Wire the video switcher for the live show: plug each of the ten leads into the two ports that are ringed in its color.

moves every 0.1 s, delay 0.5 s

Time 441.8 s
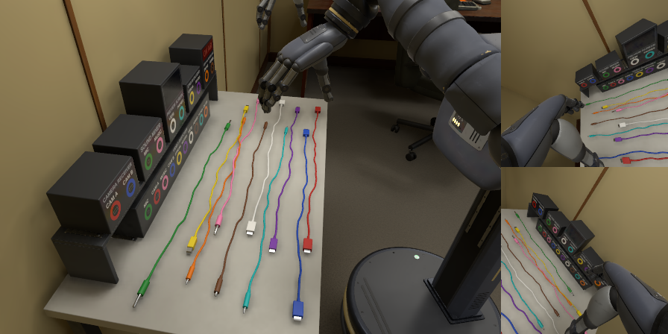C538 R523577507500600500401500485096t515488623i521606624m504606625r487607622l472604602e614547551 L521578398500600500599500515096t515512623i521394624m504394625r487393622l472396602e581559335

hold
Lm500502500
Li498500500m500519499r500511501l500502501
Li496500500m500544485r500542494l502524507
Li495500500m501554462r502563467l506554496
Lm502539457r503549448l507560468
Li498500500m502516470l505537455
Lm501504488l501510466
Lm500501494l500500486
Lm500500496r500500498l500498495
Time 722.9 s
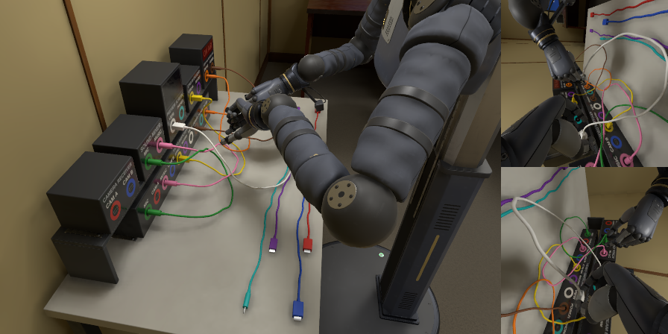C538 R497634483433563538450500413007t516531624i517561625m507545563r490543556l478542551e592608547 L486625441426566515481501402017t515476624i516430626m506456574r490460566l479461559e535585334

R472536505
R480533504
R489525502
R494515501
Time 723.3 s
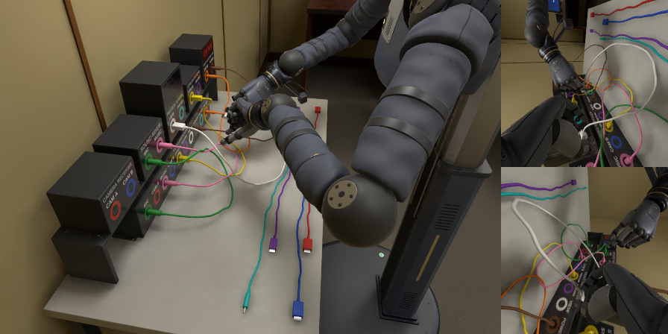C538 R487637484425563521473500404007t516531624i517561625m507545563r490543556l478542551e581598557 L486625441426566515481501402017t515476624i516430626m506456574r490460566l479461559e535585334

R498507500
R500502499t500520493
hold
hold
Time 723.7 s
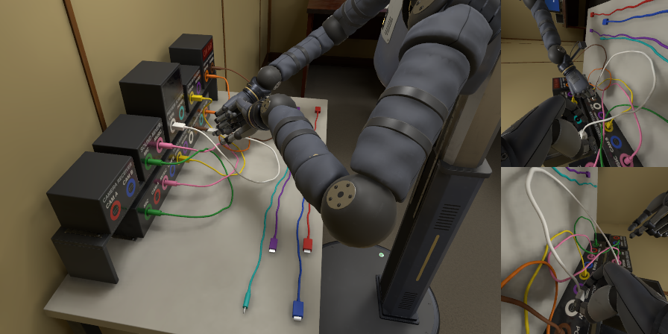C538 R474651487424563515481500402007t518531624i515561625m507545563r490543556l478542551e571596554 L486625441426566515481501402017t515476624i516430626m506456574r490460566l479461559e535585334

R498500501501498499500
R494501501502497499500
R490502502502496498500
R489504501503495498500t500519493i504480492
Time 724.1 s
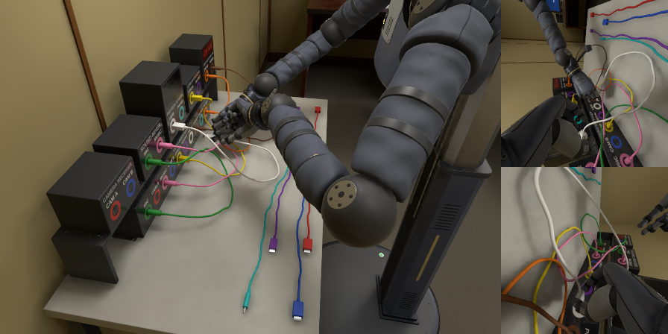C538 R473655487424563515481500402007t519531624i515561625m507545563r490543556l478542551e570598552 L486625441426566515481501402017t515476624i516430626m506456574r490460566l479461559e535585334

R488502503503496498500
R489502503502497498500
R490500503501498499500
R492500502
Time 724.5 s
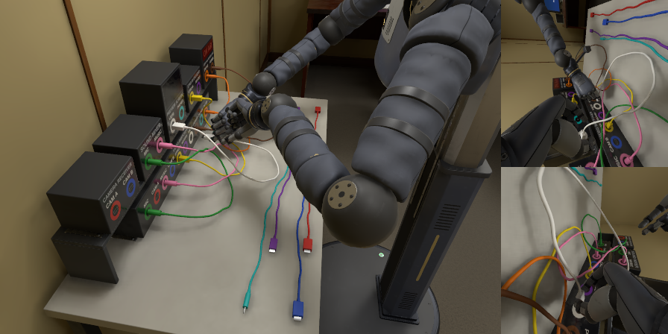C538 R471655487424563514483501401007t518532624i515562625m507545563r490543556l478542551e567595553 L486625441426566515481501402017t515476624i516430626m506456574r490460566l479461559e535585334

R494499501
R496500501498500500500
R497500500497500501500
R497500501497499501500
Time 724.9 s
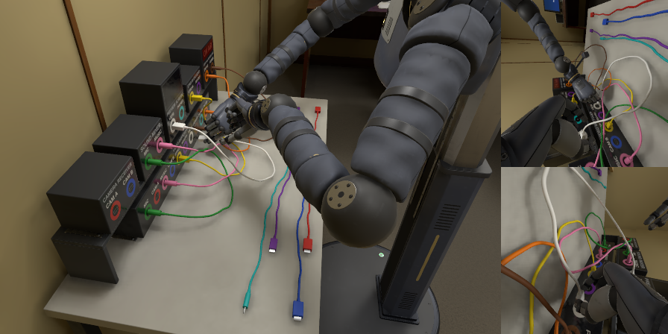C538 R467657488425565512489505401007t517531624i517562625m507545563r490543556l478542551e558588554 L486625441426566515481501402017t515476624i516430626m506456574r490460566l479461559e535585334

R498500500
R497499500501499500500
R498500500502499499500
R498500502502499499500
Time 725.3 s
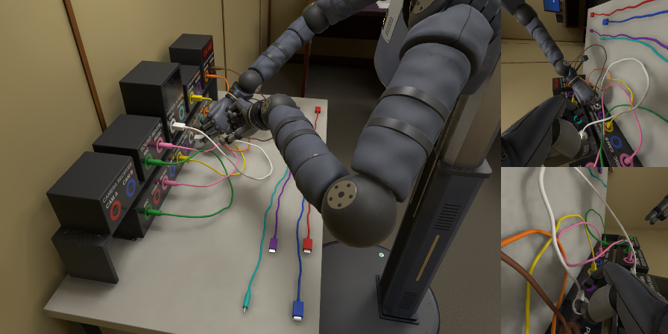C538 R464657489425565511490505401007t516531624i517561625m507545563r490543556l478542551e554586553 L486625441426566515481501402017t515476624i516430626m506456574r490460566l479461559e535585334

R498500503501499500500
R498500504499500501500
R498500503
R498500501500500500500
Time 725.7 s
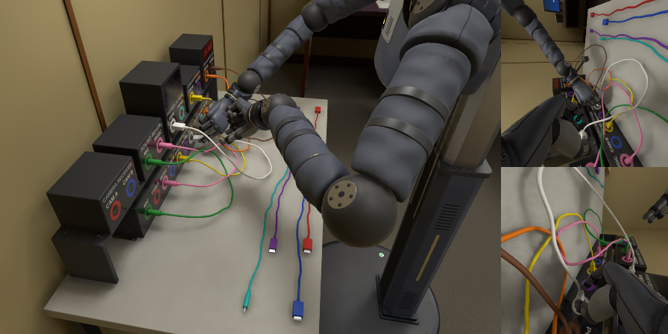C538 R463657489424565508491503400007t516531624i517561625m507545563r490543556l478542551e553584553 L486625441426566515481501402017t515476624i516430626m506456574r490460566l479461559e535585334

hold
R497500500
hold
hold
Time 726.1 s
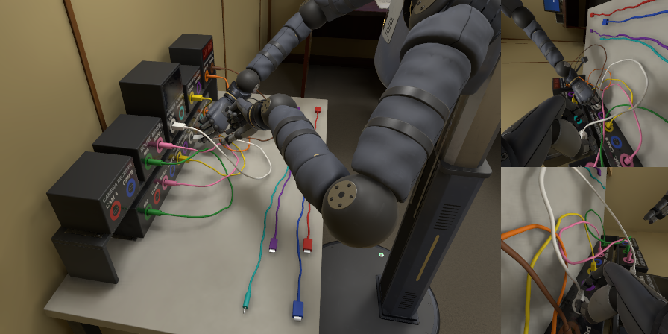C538 R463657489424565508493503400007t516531624i518561625m507545563r490543556l478542551e551583553 L486625441426566515481501402017t515476624i516430626m506456574r490460566l479461559e535585334

R497499500498502501500t503523492i502477491
R497499500496504501500t503526490i503475489
R497500501494505501500
R496500502494506501500
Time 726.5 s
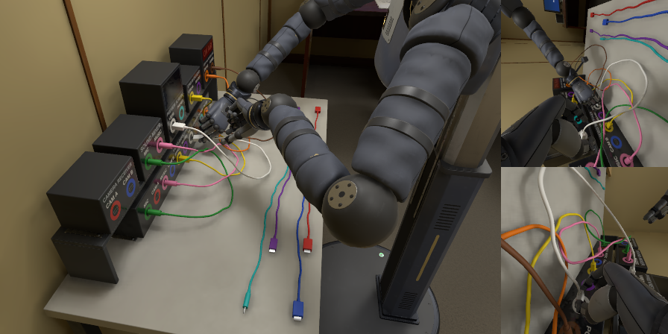C538 R463657489425565508493503400007t516531624i518561625m507545563r490543556l478542551e551582553 L486625441426566515481501402017t515476624i516430626m506456574r490460566l479461559e535585334

R495500502498505501500t502527490i505475489
R495499502502502500500
R495499503504500500500
R495500504504499499500
